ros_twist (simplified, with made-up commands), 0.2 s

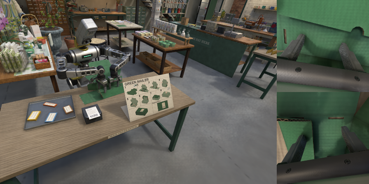R 438 -60 38, -5 2 -100, -100 -7 5, 76. L 436 76 15, -6 1 -100, -15 -99 0, 75. Base. Camera 1440 -654 806, -56 61 -56, 70 71 7

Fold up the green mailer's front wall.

right_twist: {linear: {x: 0.071, y: -0.012, z: 0.107}, angular: {x: 0.00, y: 0.00, z: 0.00}}
right_gripper: {position: 0.075}
left_twist: {linear: {x: 0.000, y: 0.000, z: 0.000}, angular: {x: 0.00, y: 0.00, z: 0.00}}
left_gripper: {position: 0.075}
cmd_vel: {linear: {x: 0.000, y: 0.000}, angular: {z: 0.00}}
